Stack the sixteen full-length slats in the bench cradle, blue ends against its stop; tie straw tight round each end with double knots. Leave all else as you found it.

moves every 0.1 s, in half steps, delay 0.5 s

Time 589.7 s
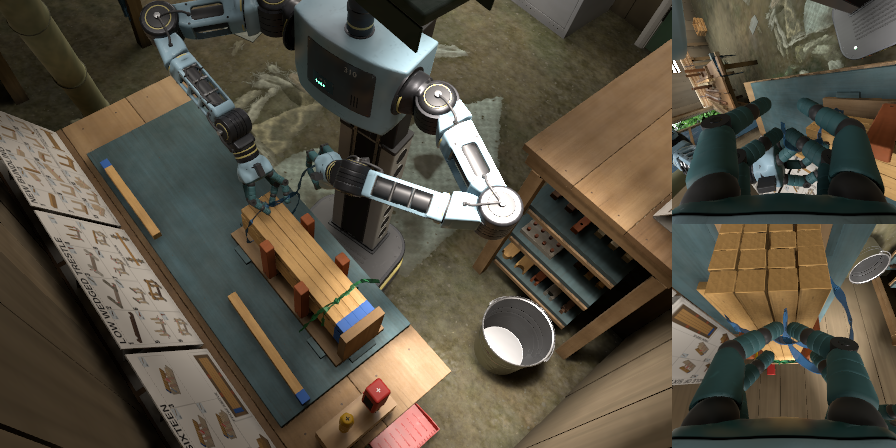C562 R472811430539576448580500560002t519493630i519511629m481540632r481481631e406747517 L501789445467570563525571434026t518521631i519479631m481492627r481508628e593749391

R510458501549488507500 L506528501
R504460504531488507500 L502518504
R499460506517488504500e523478467 L500510504
R494466505509486505500 L498508504
R492472501505486506500 L498506504
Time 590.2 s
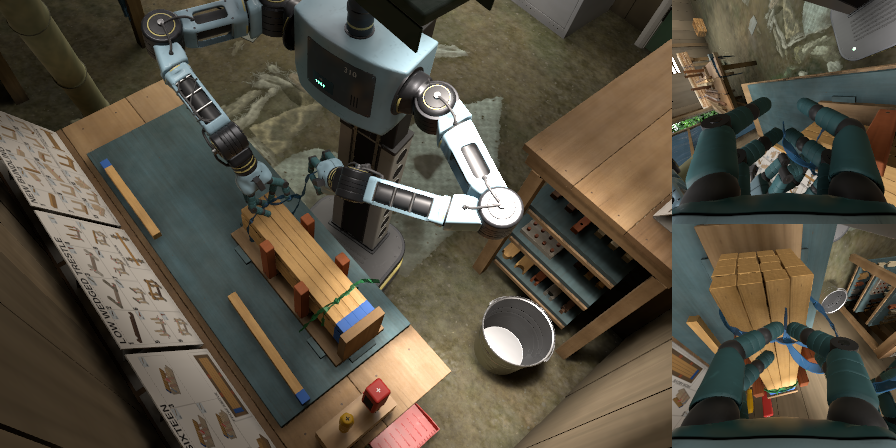C562 R473807429537593493577473558002t519493630i519511629m481544631r481481631e413739494 L502797445467570563525571434026t518521631i519479631m481492627r481508628e595752392

R490480499501480506500 L498506504
R485488495497474506500 L500506504
R481492492491466509500
R477494490487460511500 L500504504
R472496487483456512500
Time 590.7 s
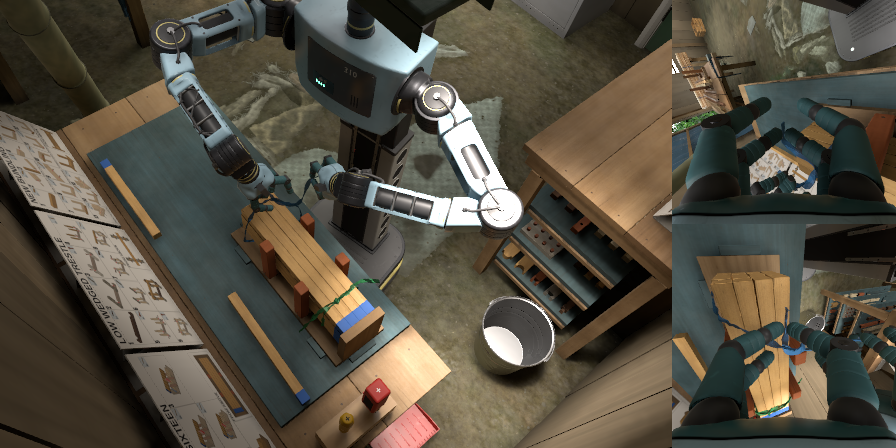C562 R473800429533593513573465558002t519493630i519511629m481545631r481481631e417736488 L503800445467570563525571434026t518521631i519479631m481492627r481508628e595752393

R470496485481452512500 L498502504
R470498485481452514500e507488493 L498500504
R472500485480454518500e506482497 L498496504
R474506483478456522500 L498490504
R474510481474456525500 L497484506
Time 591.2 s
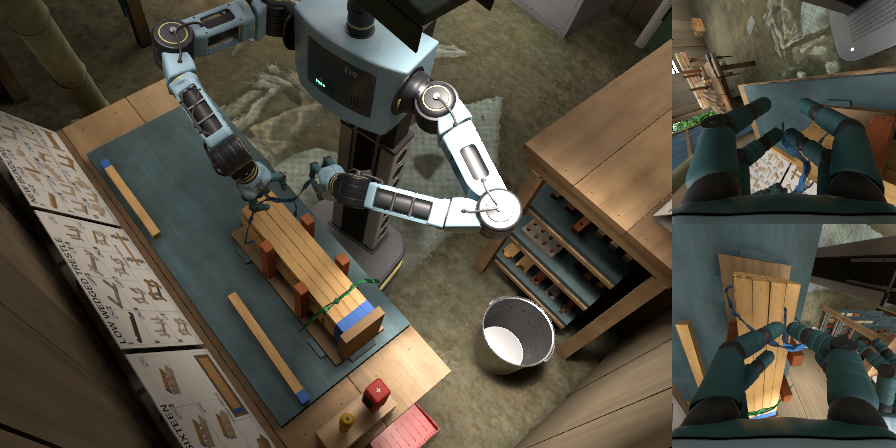C562 R469797428524596516561472574002t519493630i519511629m481545631r481481631e419734486 L503801445467570563525571434026t518521631i519479631m481492627r481508628e595753393

R474514479471456527500 L497476506
R474518479469456529500 L495472509
R472522479470460525500 L493466509
R472522479470464521500 L493462509
R469522477471468515500 L493462507
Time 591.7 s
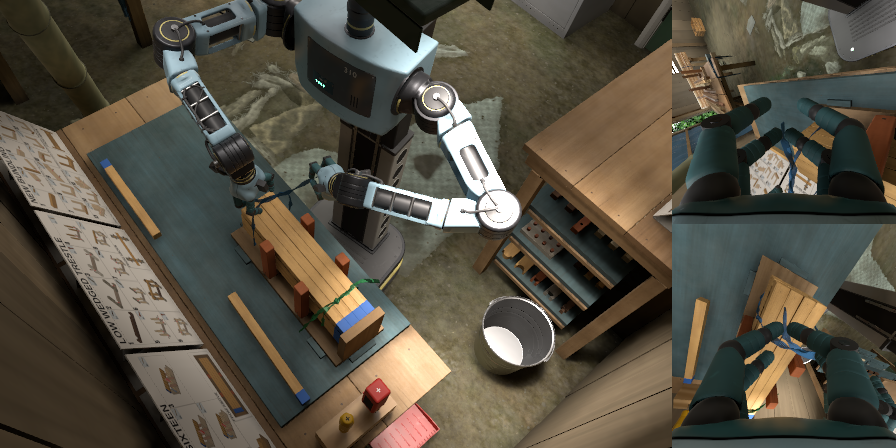C562 R463798424509599508535489593002t519493630i519511629m481545631r481481631e420731485 L503801446467570563525571434026t518521631i519479631m481492627r481508628e594753392

R465522475471472509500 L495462507
R461522474472476503500 L495466507
R461524472474478499500e477516531 L495468507
R463522476476482498500 L495474507
R470518479480486498500 L497480506
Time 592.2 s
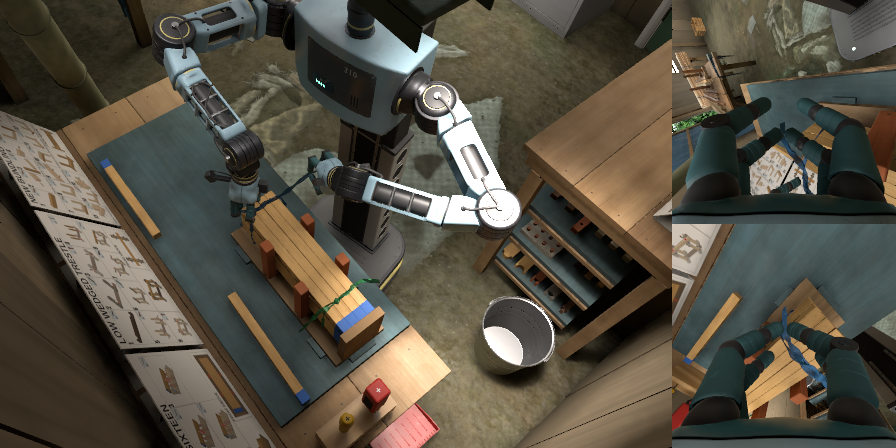C562 R457802418492599488508512599002t519493630i519511629m481545631r481481631e419731487 L501795446467570563525571434026t518521631i519479631m481492627r481508628e593751392

R481512488486492499500
L500494504
hold
R500500502
hold
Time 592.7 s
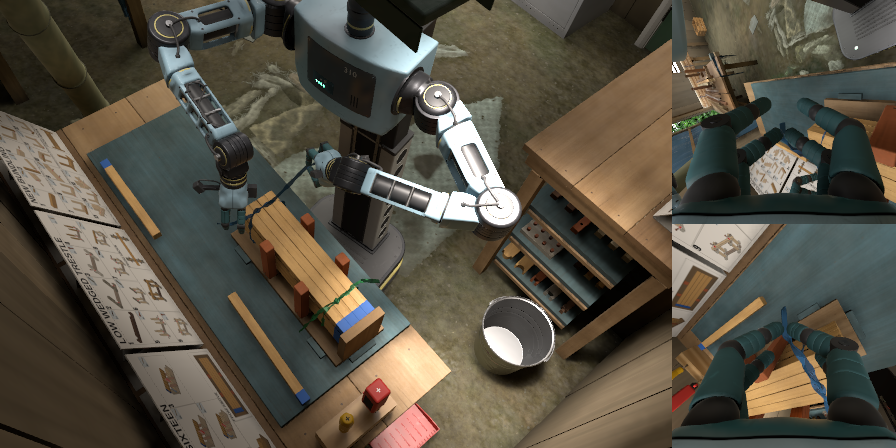C562 R451806412494595471493529596002t519493630i519511629m481545631r481481631e416733492 L500789447467570563525571434026t518521631i519479631m481492627r481508628e592750391

hold
Rt500495500i500506502m500493500
hold
Rt500495500i500506502m500493500
Rt500493501i500505501m500494500
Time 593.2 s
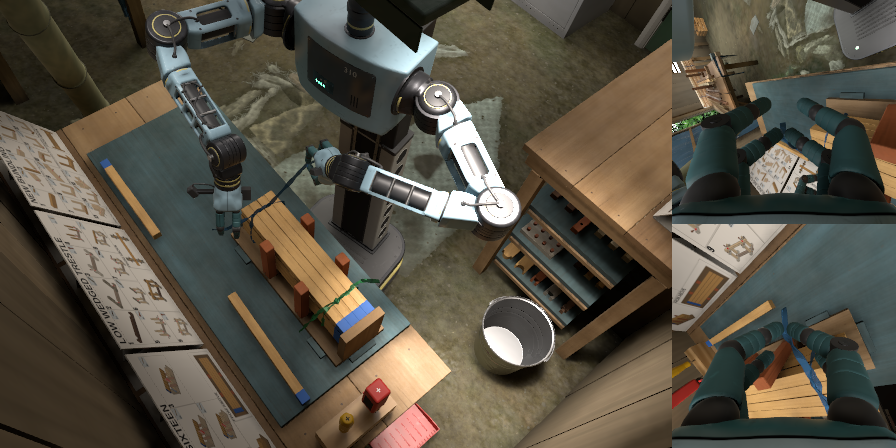C562 R448808410495594465489534593002t519493630i519511629m481545631r481481631e414735493 L500787447467570563525571434026t518521631i519479631m481492627r481508628e592749391

Rt500493500i500504500m500495500
Rt500494500m500495500
Rt500496500i500502500m500496500
Rm500496500
Rm500496500
Rm500496500
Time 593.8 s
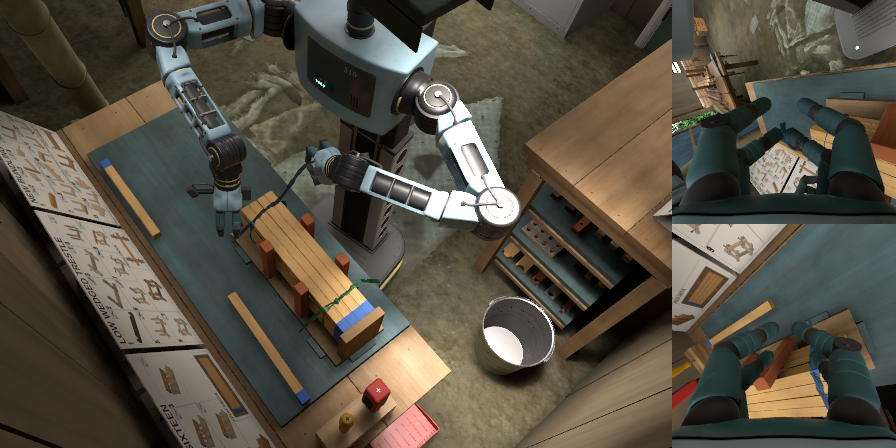C562 R448808410495594465489534593016t519485631i519517631m481537631r481481631e414735494 L500787447467570563525571434026t518521631i519479631m481492627r481508628e592749391

Rm500496500
Rm500496500
Rm500496500
Rm500496500
Rm500496500
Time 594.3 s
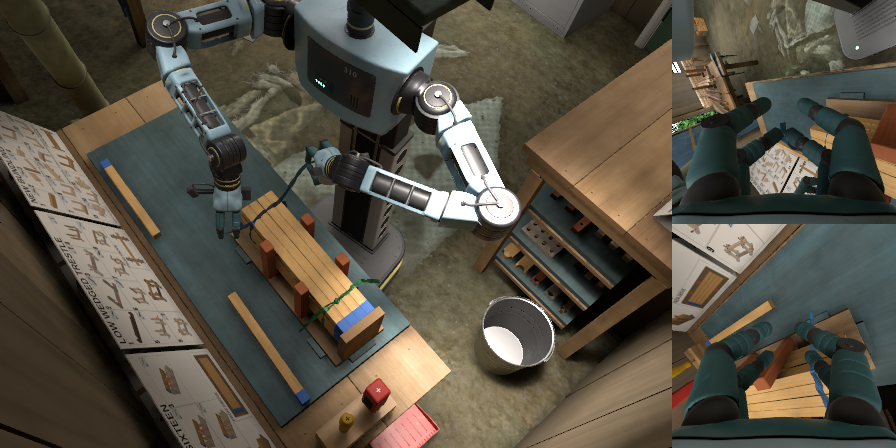C562 R448808410495594465489534593023t519480631i519519631m481531631r481481631e414735494 L500787447467570563525571434026t518521631i519479631m481492627r481508628e592749391

Rm500496500
R500500504504498502500m500494500
R501504508508494503500
R503508512519488504500
R506512517527482507500
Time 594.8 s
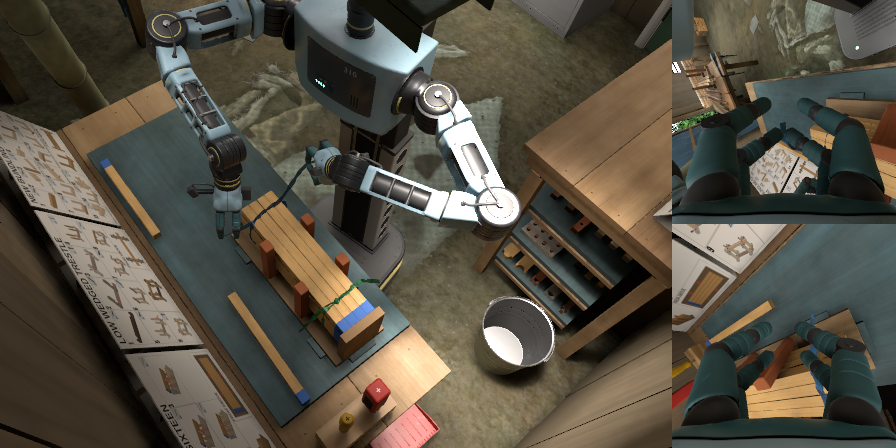C562 R448808410495594465489534593023t519480631i519519631m481526631r481481631e414735494 L500787447467570563525571434026t518521631i519479631m481492627r481508628e592749391

R508516521535478508500
R509518525539476510500
R508518523537478508500
R508514521531482507500
R508510515522486504500
hold
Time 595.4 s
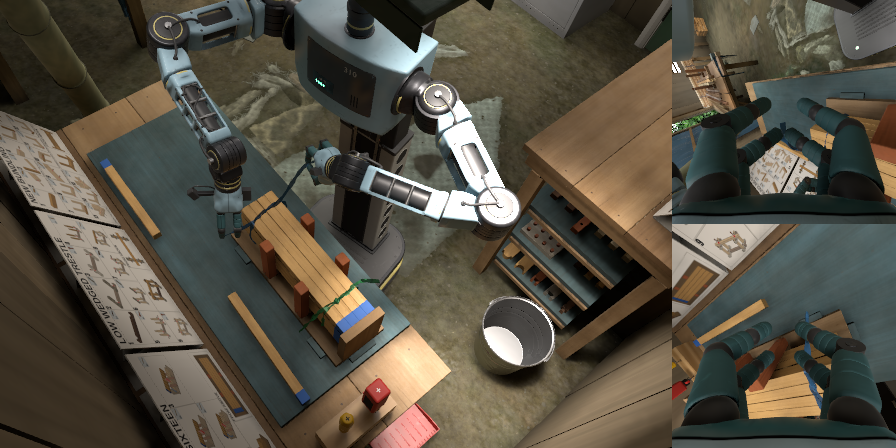C562 R448809412495596473484526595023t519480631i519519631m481520631r481481631e416735491 L500787447467570563525571434026t518521631i519479631m481492627r481508628e592749391

hold
hold
hold
R498506504
R498512502
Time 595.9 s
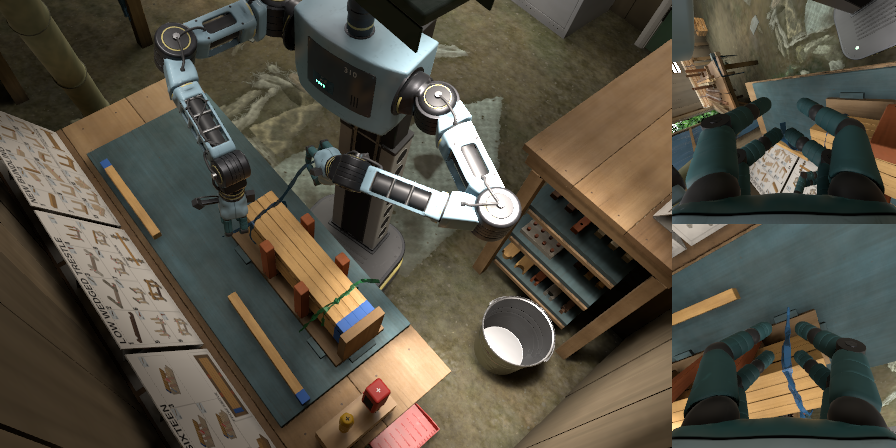C562 R450813416492600495469503595023t519480631i519519631m481519631r481481631e420736484 L500787447467570563525571434026t518521631i519479631m481492627r481508628e592749391

R498522502
R498528500500500502500
R498528500
R498524502
R500514502
hold
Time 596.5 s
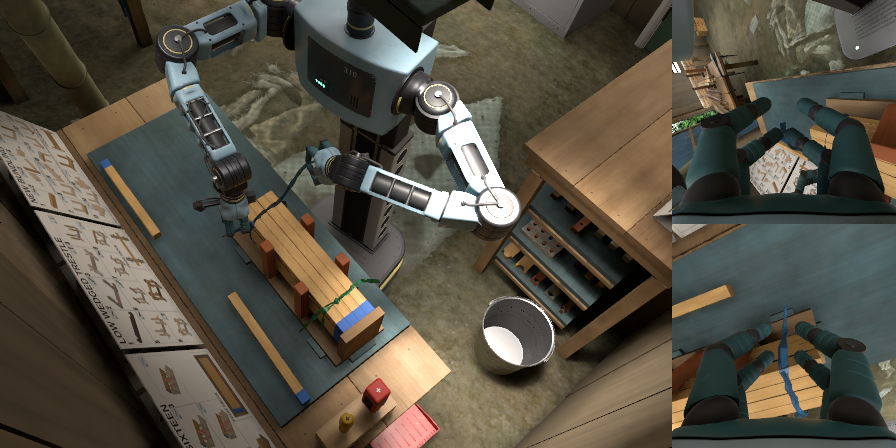C562 R450814417492600497468500595023t519480631i519519631m481519631r481481631e421736484 L500787447467570563525571434026t518521631i519479631m481492627r481508628e592749391

hold
hold
Rm500492500r500508500
Rm500486495r500514495
Rm500486495r500514495
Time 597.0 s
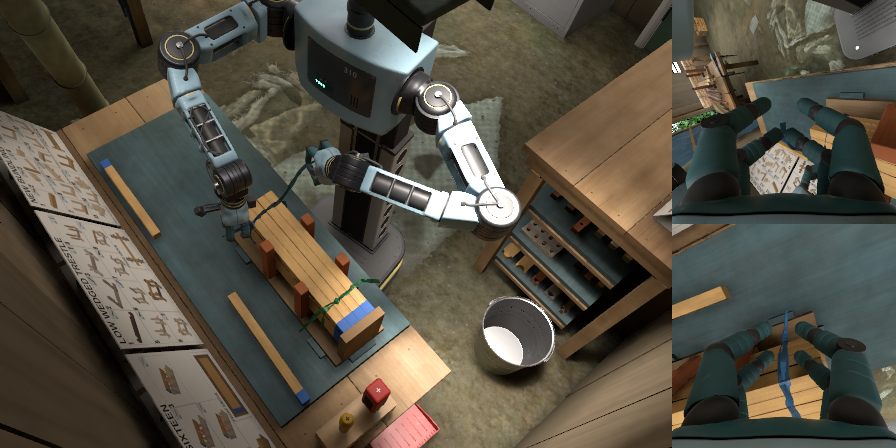C562 R450819416491600498468499595023t519480631i519519631m481519631r481481631e422739482 L500787447467570563525571434026t518521631i519479631m481492627r481508628e592749391

Rm500486494r500514494
Rm500487493r500513493
Rm500487493r500513493
Rm500487493r500513493
hold
Rm500487493
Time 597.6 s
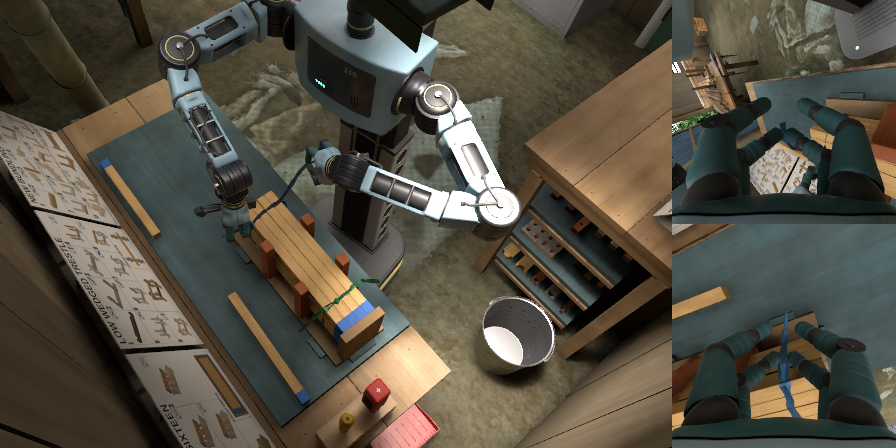C562 R450819416491600497468500595023t519480631i519519631m481509628r481491628e422739482 L500787447467570563525571434026t518521631i519479631m481492627r481508628e592749391

hold
hold
hold
Rm500487493r500513493
hold
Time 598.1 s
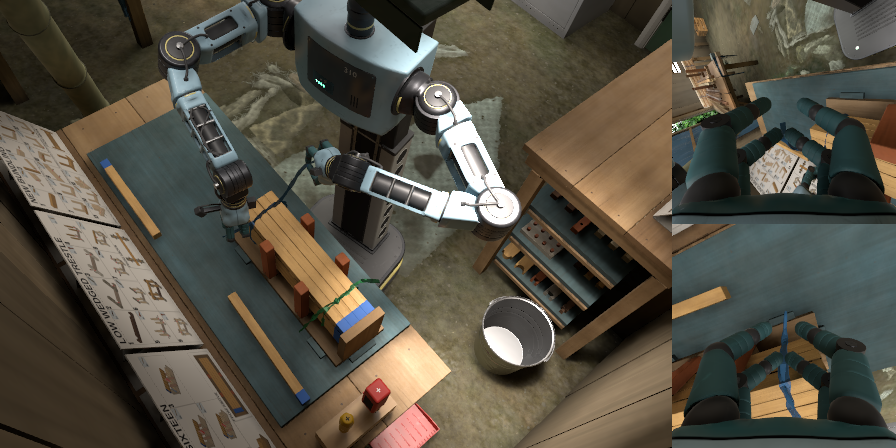C562 R450819416491600497468500595023t519480631i519519631m481509628r481491628e422739482 L500787447467570563525571434026t518521631i519479631m481492627r481508628e592749391

hold
Rm500508504r500492504
Rm500510504r500491504
hold
hold
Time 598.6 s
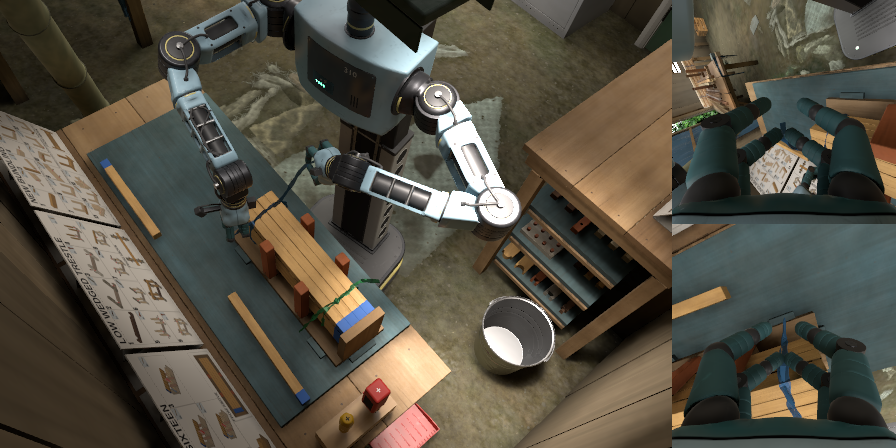C562 R450819416491600497468500595023t519480631i519519631m481507627r481493627e422739482 L500787447467570563525571434026t518521631i519479631m481492627r481508628e592749391

hold
hold
Rr500499500
hold
hold
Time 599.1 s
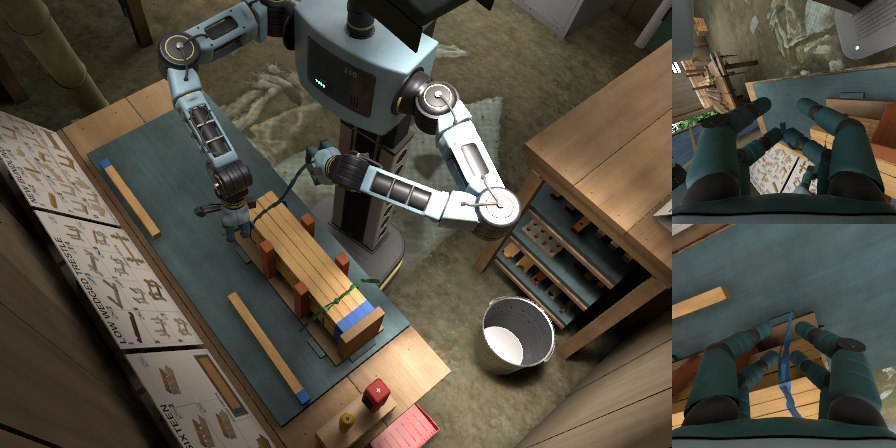C562 R450819416491600497468500595023t519480631i519519631m481515630r481485631e422739482 L500787447467570563525571434026t518521631i519479631m481492627r481508628e592749391

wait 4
R498500504
R498502504
hold
R500504504
hold
hold
hold
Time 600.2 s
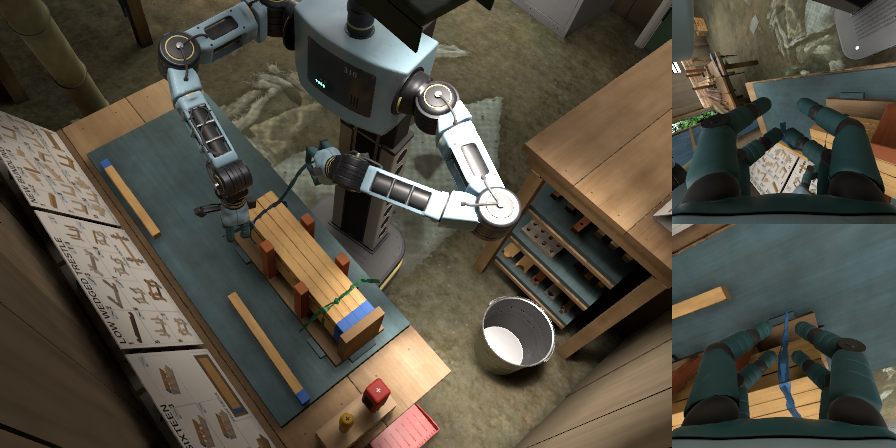C562 R450819416491600497468500595023t519480631i519519631m481517631r481483631e422739482 L500787447467570563525571434026t518521631i519479631m481492627r481508628e592749391

hold
Rm500486495r500514494
hold
Rm500486494r500514494
Rm500487493r500513493
Rm500487493
Rm500487493r500513493
